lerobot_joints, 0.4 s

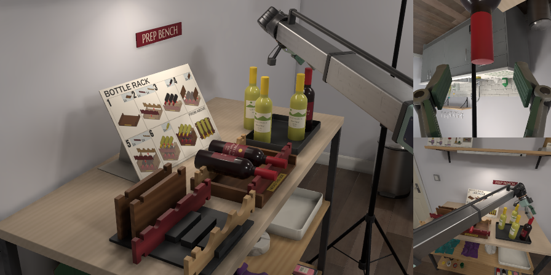R joints 42 100 276 276 -45 -95 81, 685 -792 262, -46 -54 -71, 77 -64 0, 73. Torso joints 612. Camera 244 817 642, 43 -82 -38, -88 -47 0
{"j1.pos": 42.2, "j2.pos": 99.7, "j3.pos": 275.8, "j4.pos": 275.8, "j5.pos": -45.2, "j6.pos": -95.5, "j7.pos": 81.5, "grip.pos": 76, "t1.pos": 611.6}

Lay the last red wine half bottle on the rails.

{"j1.pos": 42.4, "j2.pos": 97.5, "j3.pos": 274.6, "j4.pos": 274.6, "j5.pos": -45.1, "j6.pos": -94.5, "j7.pos": 83.7, "grip.pos": 76, "t1.pos": 611.5}
